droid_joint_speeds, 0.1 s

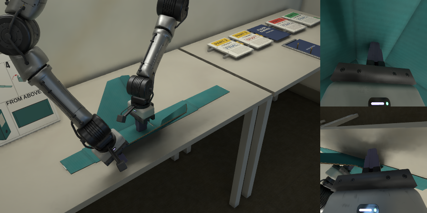R joints -21 33 -32 74 69 -31 -3, 140 -275 35, 9 46 -88, -16 -87 -47, 0. L joints -6 -8 -72 48 -10 -54 -23, 62 -89 15, 0 0 -100, -98 18 0, 0. Torso joints 660. Base. Camera 745 -829 781, -52 65 -56, 78 63 0

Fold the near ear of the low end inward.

[-0.28, 0.08, 0.04, 0.34, -0.28, 0.08, 0.29, 0.99, 0.00, 0.00, 0.00, 0.00, 0.00, 0.00, 0.00, 1.00, 0.000, 0.000, 0.000, 0.00]
